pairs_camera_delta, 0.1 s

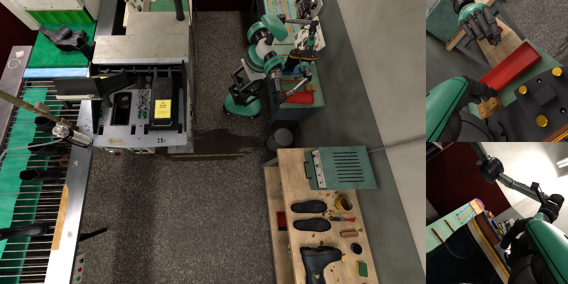R 862 -749 1660, 19 -36 91, -26 -92 -30, 34, tips 15 13 110, 15 80 111, 6 44 74, -10 40 66, -21 39 60. L 927 -933 1690, 6 29 96, 5 -96 28, 96, tips 15 12 123, 21 -102 125, 4 -106 126, -13 -107 122, -29 -105 102. Base. Camera 2448, 1 -27 -96

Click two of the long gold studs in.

R: position x=+0 y=+0 z=+0 grip=+1 thumb thumb_x=+0 thumb_y=+0 thumb_z=+0 index index_x=+0 index_y=+1 index_z=+0 middle middle_x=+0 middle_y=+0 middle_z=+0 ring ring_x=+0 ring_y=+0 ring_z=+0 little little_x=+0 little_y=+0 little_z=+0 | L: position x=+0 y=-4 z=-11 rotation rx=+0.0 ry=-0.1 rz=+0.0 grip=-1 thumb thumb_x=+0 thumb_y=-1 thumb_z=+0 index index_x=+0 index_y=-4 index_z=-1 middle middle_x=+0 middle_y=+1 middle_z=+0 ring ring_x=+0 ring_y=+0 ring_z=+0 little little_x=+0 little_y=+0 little_z=+0 | base forward=+0 left=+0 turn_left=+0.0
